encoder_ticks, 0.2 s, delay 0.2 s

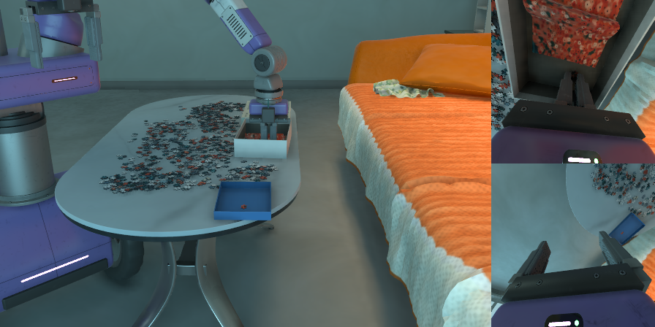R joints -29 43 -17 82 -9 62 21, 512 -52 316, 0 0 -100, 0 100 0, 94. L joints 39 65 4 64 -30 42 -63, 479 467 19, 0 0 -100, 73 69 0, 11. Torso joints 17. Camera 1378 -425 453, -69 63 -35, 67 74 -1
1722,2538,1859,2987,1944,2748,2282,94,2489,2793,2093,2778,1708,2523,1329,11,17

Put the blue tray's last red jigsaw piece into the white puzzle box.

1722,2537,1859,2988,1944,2748,2282,94,2485,2767,2093,2800,1710,2528,1332,22,17
